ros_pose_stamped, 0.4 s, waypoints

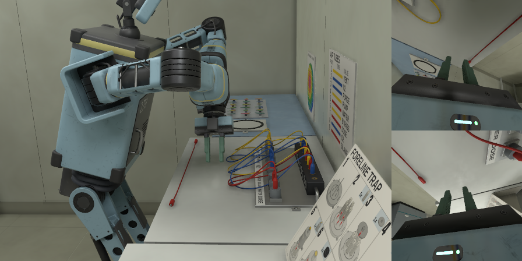R 353 -254 135, 1 -44 -90, 100 -5 4, 28. L 311 227 125, 3 46 -89, -97 -20 -14, 28. Base. Camera 460 -1527 570, -12 96 -26, 99 11 -5
right_pose: {position: {x: 0.3529, y: -0.2544, z: 0.1348}, orientation: {x: 0.709, y: 0.667, z: -0.151, w: 0.171}}
right_gripper: {position: 0.0283}
left_pose: {position: {x: 0.3106, y: 0.2266, z: 0.1252}, orientation: {x: -0.762, y: 0.602, z: 0.135, w: 0.195}}
left_gripper: {position: 0.0278}
base: {forward: 0.0000, left: 0.0000, turn_left: 0.000}

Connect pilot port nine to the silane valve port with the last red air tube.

right_pose: {position: {x: 0.2180, y: -0.2800, z: 0.0478}, orientation: {x: 0.636, y: 0.636, z: -0.312, w: 0.306}}
left_pose: {position: {x: 0.2211, y: 0.3357, z: 0.0462}, orientation: {x: -0.640, y: 0.633, z: 0.310, w: 0.305}}
base: {forward: -0.0001, left: 0.0000, turn_left: 0.000}
